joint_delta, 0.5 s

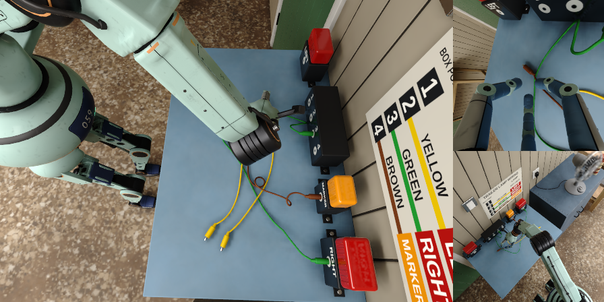R joints 17 51 83 -122 -60 -134, 578 -1 59, 17 69 -70, -15 -69 -71, 26, tips 0 -21 147, 18 11 146, -18 11 146. Torso joints 285. Base. Camera 492 -363 628, -1 39 -92, 100 4 0

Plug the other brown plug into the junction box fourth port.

R484511488491506504499t500501500i500500500m500500500 B500500500
